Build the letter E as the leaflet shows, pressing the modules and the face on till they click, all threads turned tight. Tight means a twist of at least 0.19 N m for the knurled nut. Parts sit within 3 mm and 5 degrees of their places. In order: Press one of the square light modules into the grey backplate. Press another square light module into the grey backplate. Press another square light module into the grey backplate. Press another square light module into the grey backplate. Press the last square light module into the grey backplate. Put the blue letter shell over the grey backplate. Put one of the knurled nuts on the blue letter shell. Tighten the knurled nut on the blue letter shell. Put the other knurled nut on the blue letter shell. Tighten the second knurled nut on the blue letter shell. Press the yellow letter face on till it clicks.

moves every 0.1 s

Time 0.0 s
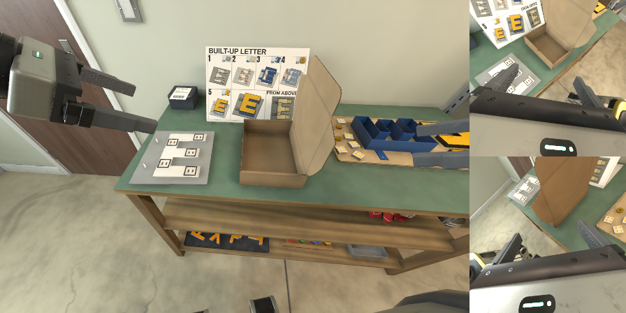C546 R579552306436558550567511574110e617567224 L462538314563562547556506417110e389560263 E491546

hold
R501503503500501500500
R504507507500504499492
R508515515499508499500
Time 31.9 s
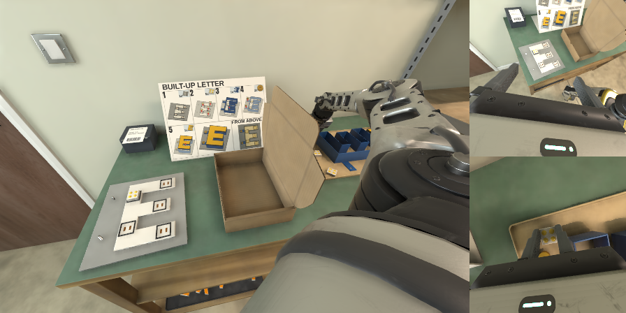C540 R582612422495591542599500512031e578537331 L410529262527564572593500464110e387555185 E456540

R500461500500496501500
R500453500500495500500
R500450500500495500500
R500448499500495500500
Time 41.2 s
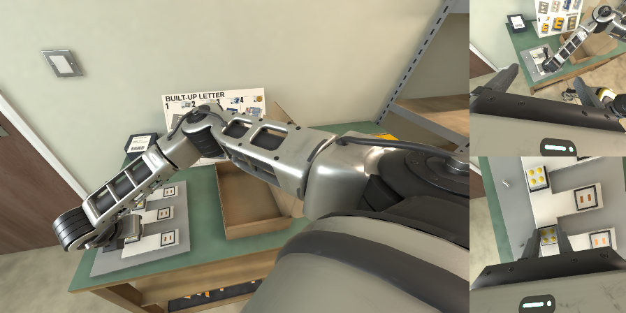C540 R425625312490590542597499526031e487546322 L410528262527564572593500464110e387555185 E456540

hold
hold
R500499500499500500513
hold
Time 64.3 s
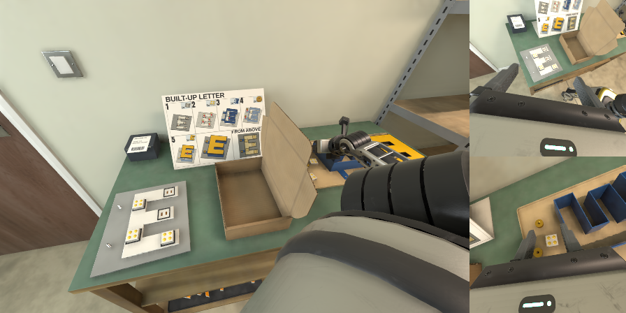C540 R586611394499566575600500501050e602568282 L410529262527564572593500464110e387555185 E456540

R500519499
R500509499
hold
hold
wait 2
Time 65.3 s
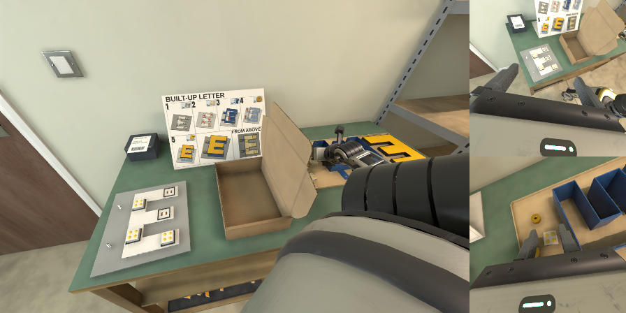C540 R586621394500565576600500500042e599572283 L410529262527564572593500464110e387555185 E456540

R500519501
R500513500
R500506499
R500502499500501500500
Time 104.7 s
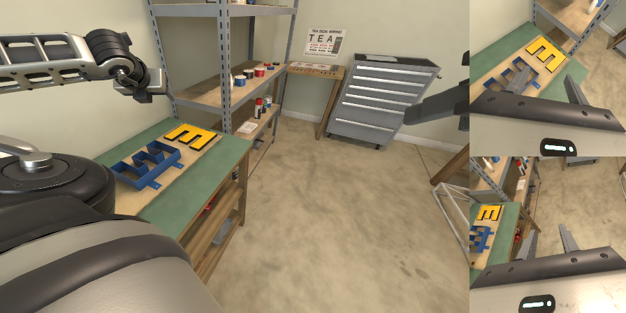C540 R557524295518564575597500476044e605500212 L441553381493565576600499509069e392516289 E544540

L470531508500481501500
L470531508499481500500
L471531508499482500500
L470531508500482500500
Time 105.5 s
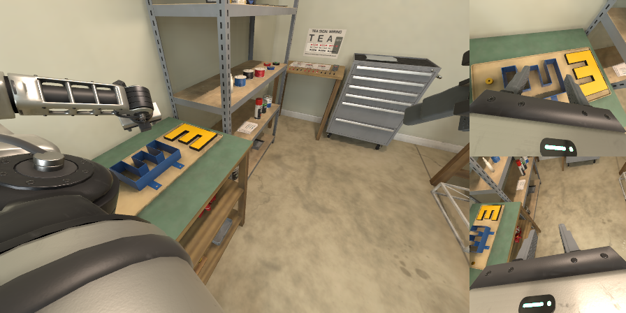C540 R557524295518564575597500476044e605500212 L414581388454565560579500561069e396520302 E544540

L472532508499482500500
L475536507500482500500
L480539505500482500500
L489542503500483500500
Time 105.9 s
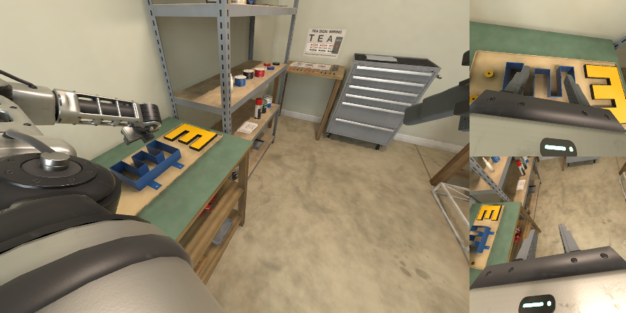C540 R557524295518564575597500476044e605500212 L405595391441566547562500579069e401526312 E544540

L496541501500486500500
L499532500500491500500
L500520500500495500500
L501509499
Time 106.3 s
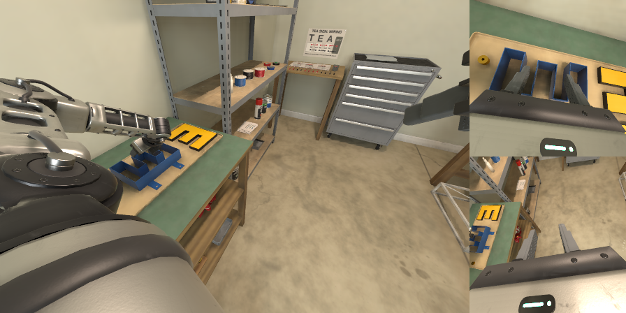C540 R557524295518564575597500476044e605500212 L404609391434566537549500587069e407533320 E544540

hold
hold
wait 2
L500504501
L500509501500500499500
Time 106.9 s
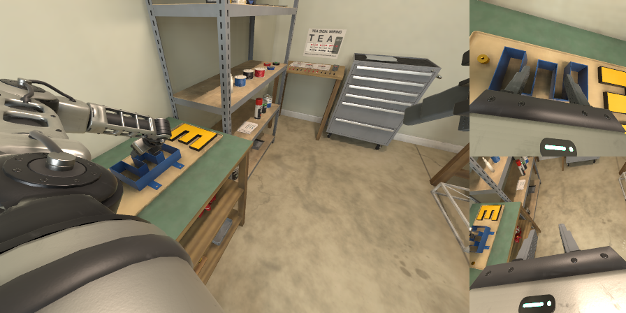C540 R557524295518564575597500476044e605500212 L404610391434566537549500587069e408533321 E544540

L501515500
L501518499
L500517500
L500514500
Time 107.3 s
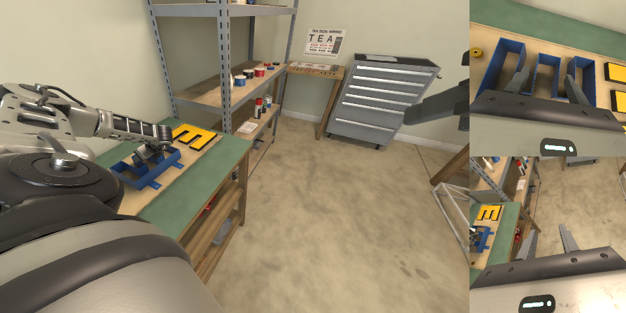C540 R557524295518564575597500476044e605500212 L404617391435566537549500587069e410536323 E544540

L500511500
L500509500
L500505500
hold
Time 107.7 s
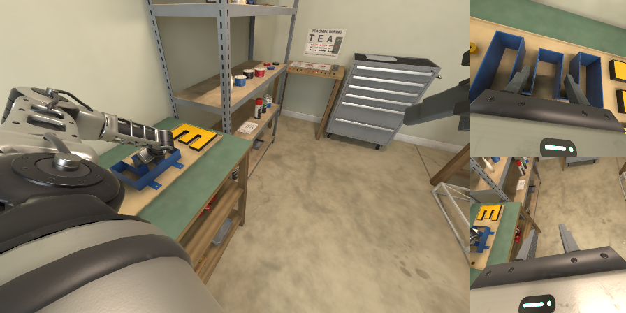C540 R557524295518564575597500476044e605500212 L404620391435566537549500587069e411538324 E544540

hold
L500500500500500500460
L500500500500500500460
L500500500500500500460
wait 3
L500500500500500500460
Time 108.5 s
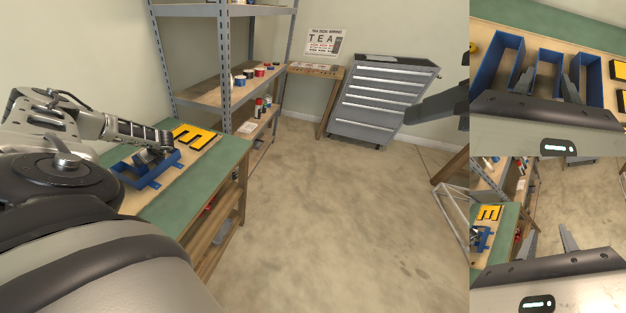C540 R557524295518564575597500476044e605500212 L404621391435566537549500587052e411538324 E544540

L500500500500500500490
L500500500500500500490
L500500500500500500490
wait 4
R505500498500502500500 L500494500
R512500495500504500500 L501486500500502500500
R523500491500507500500 L504475500500504500500
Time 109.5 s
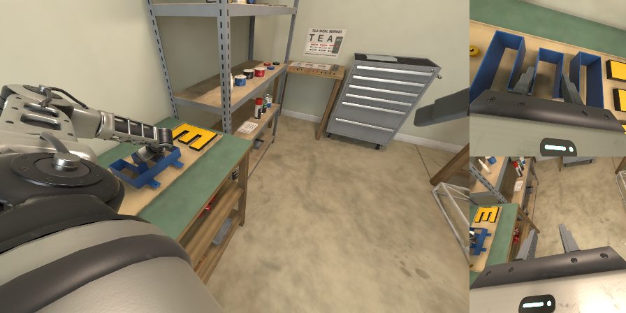C540 R561524294521564574596500472044e606500210 L405617391436566538551500586053e410536323 E544540

R533500487500509500500 L510468500500507500500
R542500484500512500500 L523466500500511500500
R546500482500514500500 L537468500500515500500
R548500481500514500500 L545471500500517500500
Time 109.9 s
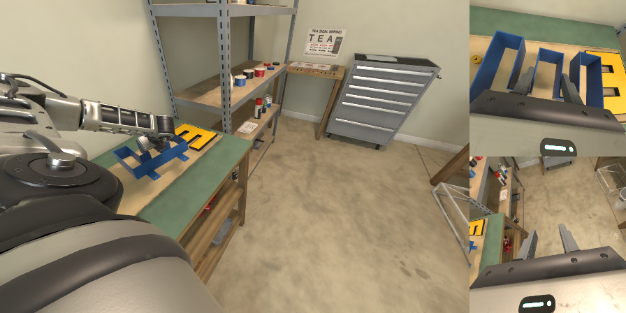C540 R579524287534564569589500455044e609504200 L417603391444567549566500575053e406530318 E544540

R547500481500514500500e505507472 L547473499500517500500
R543500483499513500500e503505476 L548474497500517500500e497501497
R537499486500511499500 L547476495500517500500
R526499490500508499500 L545477494500518499500
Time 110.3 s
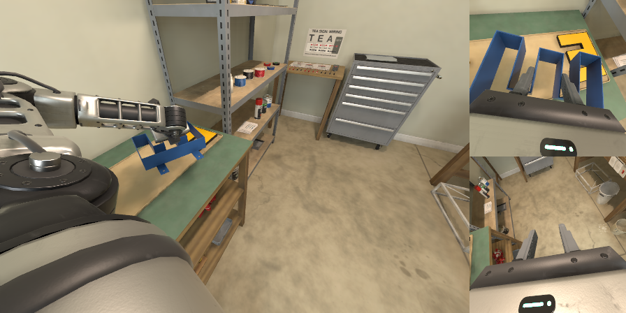C540 R595524281545564562581500441044e611507189 L435593390457567561581500558053e404530317 E544540

R516500493500506500500 L544477491500518499500
R507500497 L543477490500518500500
L543478489500518500500
L543479488500519500500
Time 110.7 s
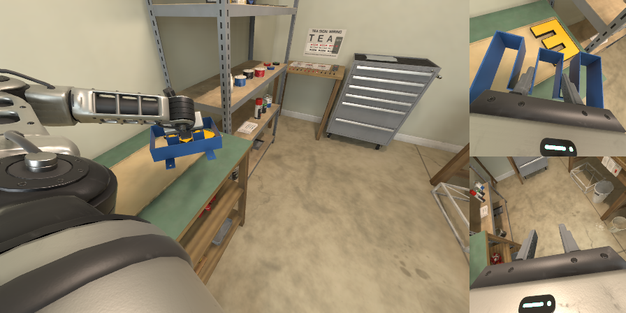C540 R600524279548564560578500437044e611508187 L457582385478567571595500530053e404530317 E544540

R500500500 L542480488500519500500
L541479487500518500500
L540479486500518499500
L539479486500518499500
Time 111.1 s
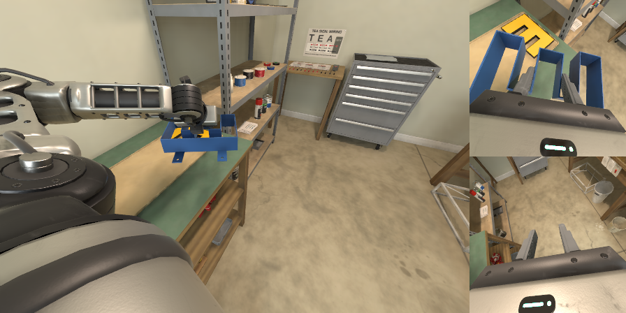C540 R600524279548564560578500437044e611508187 L474573379499567574600500502053e406530318 E544540

L538479485500518500500
L538480484500518500500
L538479484500518500500
L537479483500518500500
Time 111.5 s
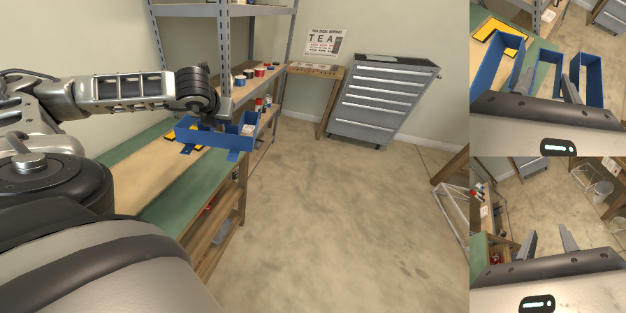C540 R600524279548564560578500437044e611508187 L491564372519568571597500475053e409532322 E544540

L536479482501518500500
L536479481501518499500
L535479481500519499500
L534479481500519500500
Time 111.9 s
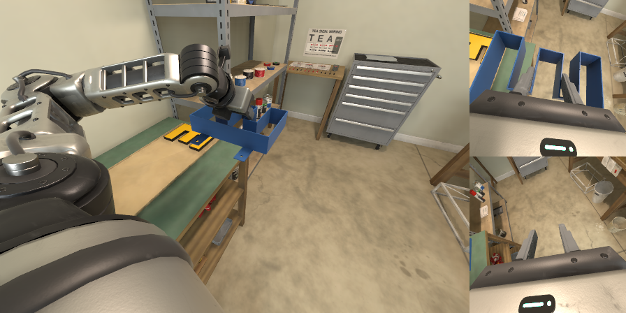C540 R600524279548564560578500437044e611508187 L505556364536567565588500452052e414533326 E544540

L534479480500518500500
L534478479500518499500e519499514
L533477479500518499500e519498513
Re500501500 L532477478500518500500e521497513
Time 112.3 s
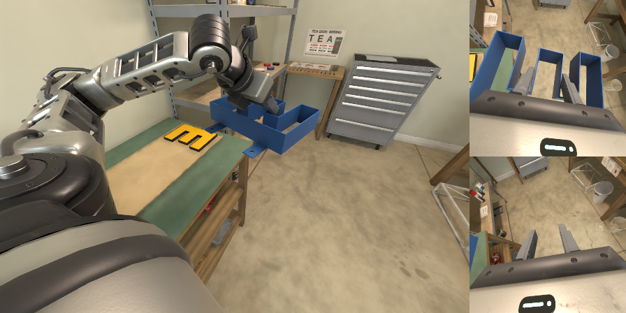C540 R600525279548564560578500437044e611508187 L521546354554567551569500427052e423534332 E544540

L531477476500518500500
L530476476501518499500
L529475475501518499500
L527475473500518499500
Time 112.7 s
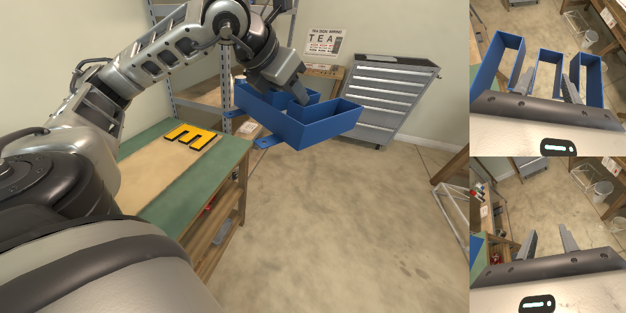C540 R600524279548564560578500437044e611508187 L534535343566567534546500411052e434532338 E544540

L526474472500518499500
L524476474500517500500
L521478476500515500500
L515484483500511499500
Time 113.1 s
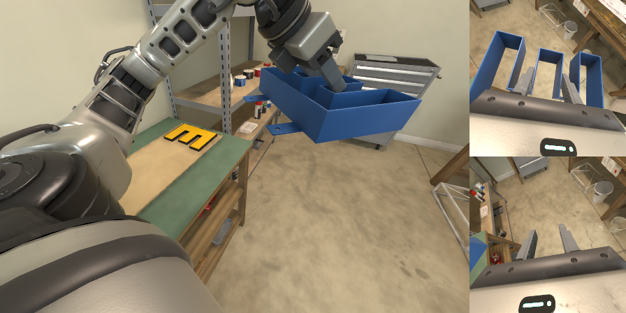C540 R600524279548564560578500437044e611508187 L543527333572567519525500403052e446529341 E544540

L509490489500506499500
L504495495500503499500
hold
hold
hold
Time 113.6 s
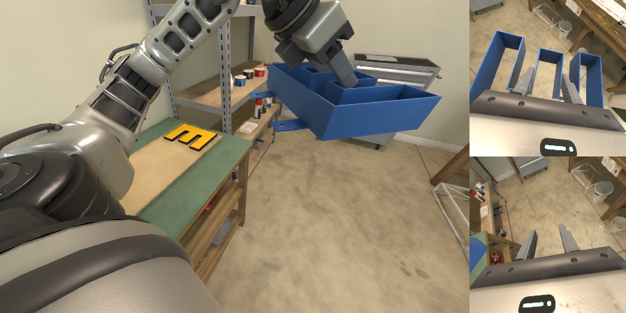C540 R600524279548564560578500437044e611508187 L546524331574566514519500402052e449528342 E544540

B499500503
B498500509
B497500516
B496500522
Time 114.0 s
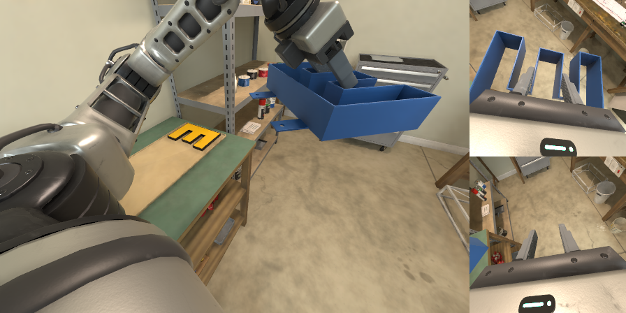C540 R600524279548564560578500437044e611508188 L546524331574566514519500402052e449528342 E544540

B494500528
B493500533
B492500539
R499500500 L499499500 B491499545
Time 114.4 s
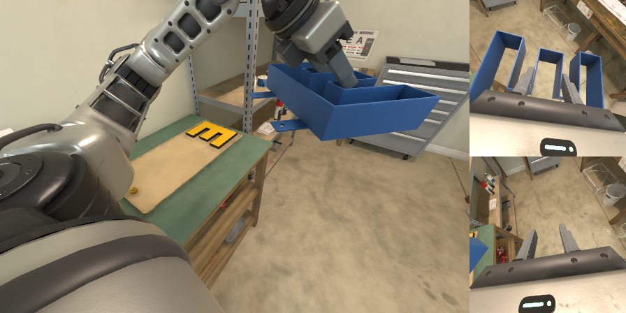C540 R600524279548564560578500437044e611508188 L546524331574566514519500402052e449528342 E544540

R499500501 B490499551
B489499555
L499499500 B488500560
B487500564
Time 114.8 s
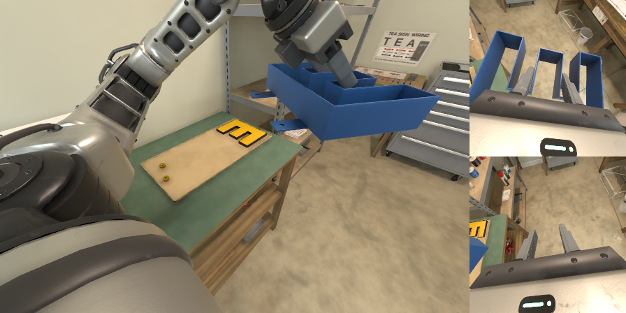C540 R600524279548564560578500437044e611508188 L546524331574566514519500402052e448528342 E544540

B486499568
B485499572
B485499575
B484499578
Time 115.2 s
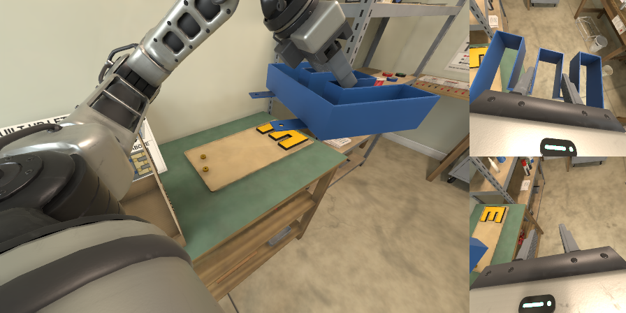C540 R600524279548564560578500437044e612508191 L546524331574566514519500402052e444528340 E544540

B484499580
R499500500500499500500 B484499582
L499499500 B483498583
R500500500 B483498584
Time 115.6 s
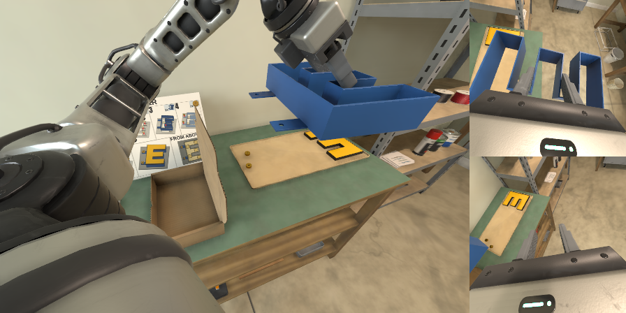C540 R599524279548564560578500438044e611508188 L545524331574566514519500402052e448528342 E544540

B483499584
B483499584
L500500500500499501500 B483499584
B483498583
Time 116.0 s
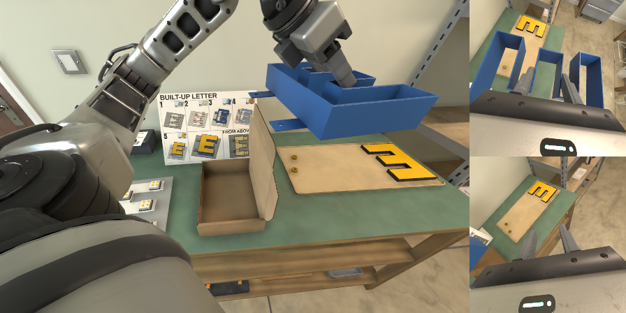C540 R599524279548564560578500438044e611508188 L545524331574566514520500402052e448528342 E544540

L500499499500500500500 B484499581
B484499579
B485499577
B485499574
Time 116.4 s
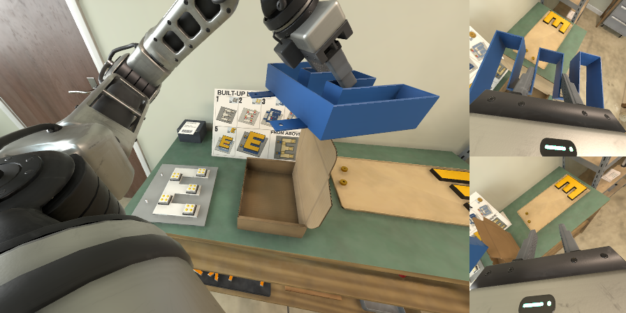C540 R599524279548564560578500438044e612508191 L545524331574566514520499402052e444528340 E544540

B486499571
B486499567
B487499563
R501500499 B488499558
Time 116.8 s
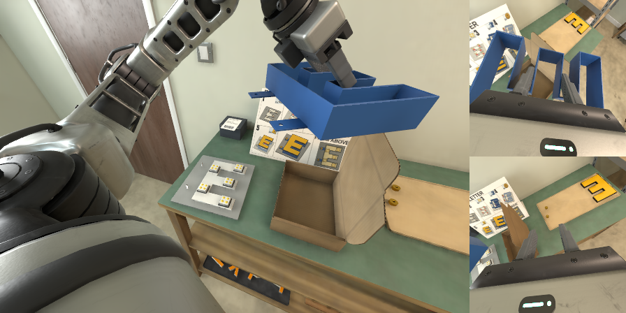C540 R599524279548564560578500438044e612508190 L545524331574566514520499402052e445528340 E544540

L501499499 B489500554
B490500549
B492500543
R500500499 L500500500 B493499537
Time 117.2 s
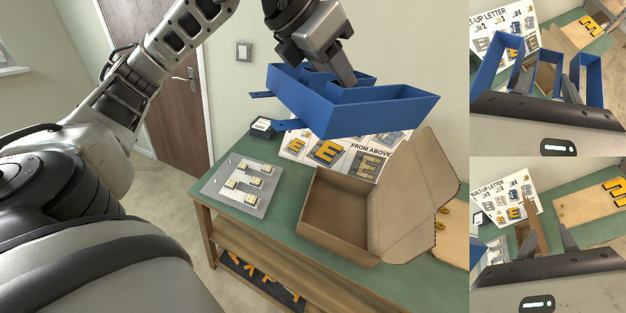C540 R600524279548564560578500438044e612508188 L546524331574566514520499402052e449528342 E544540

B494499532
R500500499500501500500 B495500526
B496500520
B497500513
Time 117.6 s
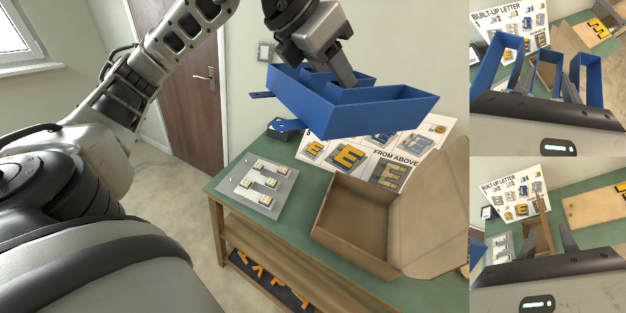C540 R600524279548564560578500437044e611508188 L546524331574566514520500402052e448528342 E544540

R501500499 L502499499 B498500507
B501500506
B507500516
L499500501 B515501532
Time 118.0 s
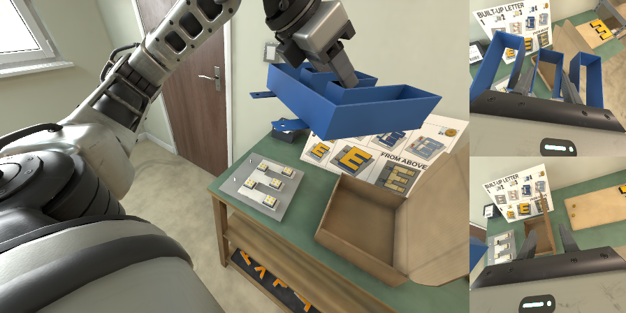C540 R600524279548564560578500437044e611508188 L546524331574566515520500402052e449528343 E544540

B522501548
R500500503 B527501559
L499500501 B529502566
B529502567
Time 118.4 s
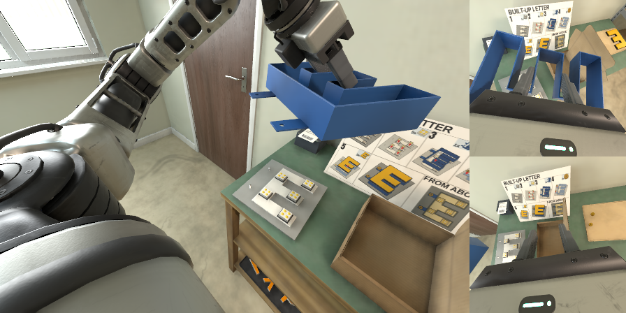C540 R600524279548564560578500437044e611508188 L546524331573566515520500402052e448528342 E544540

B528502563
B524501553
R500500499 B518501540
L500498498 B511500525
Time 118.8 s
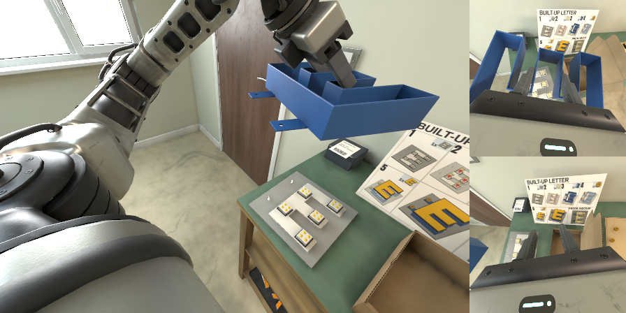C540 R600524279548565559578500437044e612508190 L545524331574566514520499402052e447528342 E544540

R499499498 L500498498
R500500497 L501499498
hold
hold
